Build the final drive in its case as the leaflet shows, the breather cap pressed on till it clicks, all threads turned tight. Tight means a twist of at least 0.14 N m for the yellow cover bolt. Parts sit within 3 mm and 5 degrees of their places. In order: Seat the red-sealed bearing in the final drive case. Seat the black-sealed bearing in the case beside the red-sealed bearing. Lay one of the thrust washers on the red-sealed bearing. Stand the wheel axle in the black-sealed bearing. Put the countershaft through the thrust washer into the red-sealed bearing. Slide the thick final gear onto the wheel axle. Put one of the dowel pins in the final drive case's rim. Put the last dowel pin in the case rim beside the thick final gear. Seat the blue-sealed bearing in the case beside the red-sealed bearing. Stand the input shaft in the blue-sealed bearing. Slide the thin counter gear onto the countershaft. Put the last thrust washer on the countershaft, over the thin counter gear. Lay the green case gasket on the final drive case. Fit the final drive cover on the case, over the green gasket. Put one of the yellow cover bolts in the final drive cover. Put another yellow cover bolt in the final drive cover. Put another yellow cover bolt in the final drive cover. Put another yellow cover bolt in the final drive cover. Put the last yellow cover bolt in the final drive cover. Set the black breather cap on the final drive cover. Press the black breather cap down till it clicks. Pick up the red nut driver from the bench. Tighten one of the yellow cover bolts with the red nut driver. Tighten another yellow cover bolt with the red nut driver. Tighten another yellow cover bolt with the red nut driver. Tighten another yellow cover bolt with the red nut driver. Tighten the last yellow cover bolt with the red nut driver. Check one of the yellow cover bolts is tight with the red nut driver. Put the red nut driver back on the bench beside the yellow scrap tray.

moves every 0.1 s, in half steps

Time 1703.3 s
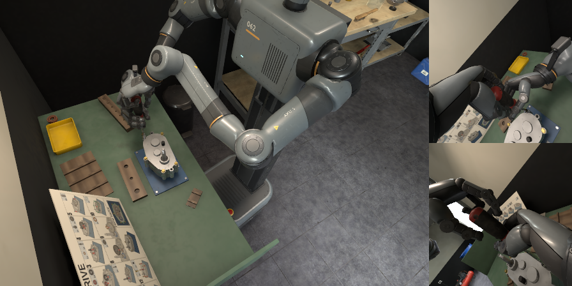C555 R458683396576500435435500424005t517536623i524558624m506557624r486558621e483647509 L454669400500600500599500514041t517482624i526424625m506425624r487460567e541637339

L500500498500500500500
hold
hold
hold
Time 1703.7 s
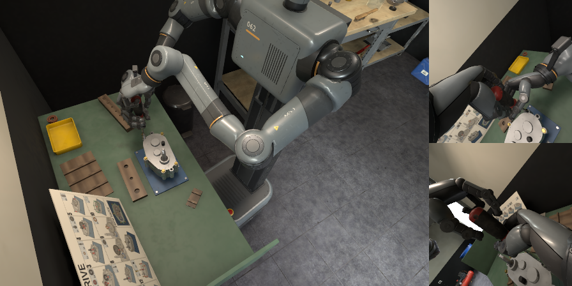C555 R458683396576500435435500424005t517536623i524558624m506557624r486558621e483647509 L454669399500600500599500514041t517482624i526424625m506425624r487460567e542637339

hold
L500500502t500496500i500505500m500503500
L498500504500502500500t500495500i499506500m500505500
L498500502500504500500t500495500i499506500m500505500
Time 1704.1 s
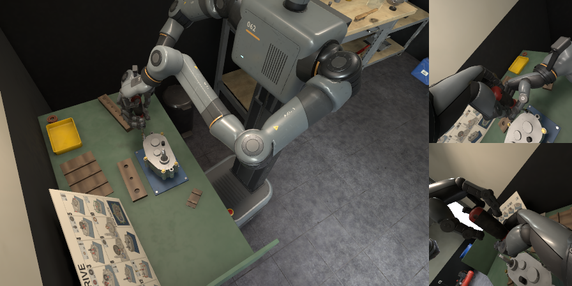C555 R458683396576500435435500424005t517536623i524558624m506557624r486558621e483647509 L453669400500600500599500514036t517480624i526428625m506427624r487460567e541637339

L500500502500504500500t500495500i500505500m500505500
L500500500500504500500t500496500m500504500
L500500500500512500500t500497499i500503499m500501499
L502500498500546500500t501493498i500505498m500502499r500500498
